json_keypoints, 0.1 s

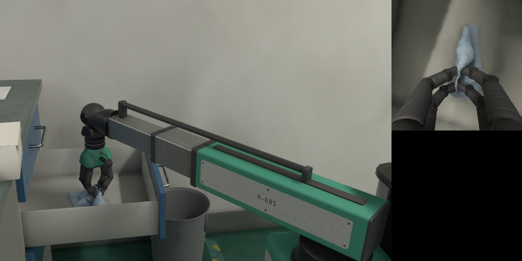R 532 -587 469, 0 0 -100, 86 52 0, 0, tips 18 -3 146, 18 12 146, -18 6 146, -18 -8 146. Camera 459 675 1180, -17 -91 -38, -99 16 4
{"arm": {"points": [531.3, -586.8, 588.6, 523.2, -592.1, 468.6, 540.4, -581.8, 468.7], "thumb": [18.3, -2.8, 146.0], "index": [18.4, 11.8, 146.2], "middle": [-18.4, 6.2, 146.2], "ring": [-18.4, -7.7, 146.2]}}

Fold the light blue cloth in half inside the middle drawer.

{"arm": {"points": [531.3, -586.8, 568.6, 523.3, -592.2, 448.6, 540.4, -581.8, 448.6], "thumb": [18.2, 26.4, 125.5], "index": [18.4, -30.0, 117.5], "middle": [-18.4, -34.1, 115.0], "ring": [-18.4, 33.0, 115.6]}}
